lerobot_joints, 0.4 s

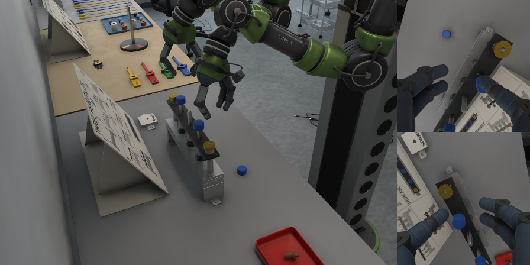R joints -21 4 120 -24 -92 -148, 488 -115 1064, -2 0 -100, -94 33 2, 39, tips 0 -28 145, 12 28 146, -12 28 147. L joints -26 4 116 -28 -91 -140, 481 80 1040, -2 0 -100, 93 37 -2, 40, tips 0 29 146, 12 -28 147, -12 -28 146. Torso joints 759. Base. Camera 817 795 1549, -30 -75 -59, -91 40 -5
{"right_j1.pos": -20.6, "right_j2.pos": 3.7, "right_j3.pos": 120.4, "right_j4.pos": -23.9, "right_j5.pos": -92.2, "right_j6.pos": -148.0, "right_grip.pos": 31, "right_thumb_x.pos": 0.0, "right_thumb_y.pos": -28.4, "right_thumb_z.pos": 145.1, "right_index_x.pos": 11.5, "right_index_y.pos": 27.9, "right_index_z.pos": 146.4, "right_middle_x.pos": -11.5, "right_middle_y.pos": 28.0, "right_middle_z.pos": 146.8, "left_j1.pos": -26.4, "left_j2.pos": 3.5, "left_j3.pos": 116.1, "left_j4.pos": -28.1, "left_j5.pos": -91.5, "left_j6.pos": -139.9, "left_grip.pos": 31, "left_thumb_x.pos": 0.0, "left_thumb_y.pos": 28.7, "left_thumb_z.pos": 145.6, "left_index_x.pos": 11.5, "left_index_y.pos": -28.1, "left_index_z.pos": 146.8, "left_middle_x.pos": -11.5, "left_middle_y.pos": -27.8, "left_middle_z.pos": 146.3, "t1.pos": 758.8, "forward.pos": 0.0, "left.pos": 0.0, "turn_left.pos": 0.0}

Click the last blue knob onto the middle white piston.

{"right_j1.pos": -13.2, "right_j2.pos": -5.7, "right_j3.pos": 133.6, "right_j4.pos": -28.2, "right_j5.pos": -97.1, "right_j6.pos": -144.6, "right_grip.pos": 31, "right_thumb_x.pos": 0.0, "right_thumb_y.pos": -28.6, "right_thumb_z.pos": 145.1, "right_index_x.pos": 11.5, "right_index_y.pos": 28.7, "right_index_z.pos": 146.4, "right_middle_x.pos": -11.5, "right_middle_y.pos": 28.0, "right_middle_z.pos": 146.9, "left_j1.pos": -30.8, "left_j2.pos": -6.6, "left_j3.pos": 111.8, "left_j4.pos": -36.3, "left_j5.pos": -89.7, "left_j6.pos": -114.9, "left_grip.pos": 31, "left_thumb_x.pos": 0.0, "left_thumb_y.pos": 28.6, "left_thumb_z.pos": 145.6, "left_index_x.pos": 11.5, "left_index_y.pos": -28.0, "left_index_z.pos": 146.8, "left_middle_x.pos": -11.5, "left_middle_y.pos": -28.2, "left_middle_z.pos": 146.2, "t1.pos": 758.8, "forward.pos": -0.1, "left.pos": 0.1, "turn_left.pos": 0.0}
